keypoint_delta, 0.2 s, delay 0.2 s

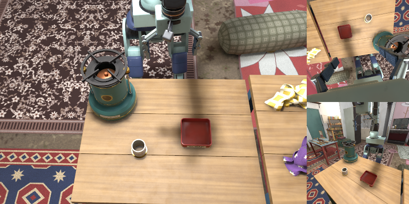R 40 705 605, 0 100 0, -100 0 -7, 138. Base. Camera 1134, -2 86 52, 100 3 0

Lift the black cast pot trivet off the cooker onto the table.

R499500500501500500501499500 B524531455
